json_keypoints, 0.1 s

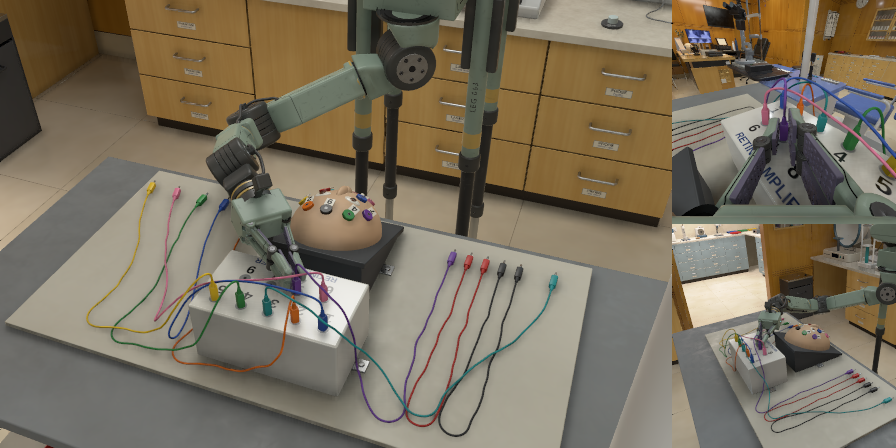R 905 33 150, 65 73 -22, 75 -66 4, 11. Base. Camera 1649 409 896, -73 -30 -62, -37 93 -2
{"arm": {"points": [826.4, -54.3, 176.8, 893.1, 43.0, 149.7, 916.1, 22.7, 151.0]}, "base": [0.0, 0.0, 0.000]}

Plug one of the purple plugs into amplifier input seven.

{"arm": {"points": [826.4, -54.4, 176.6, 887.4, 47.9, 149.2, 921.6, 17.7, 151.1]}}
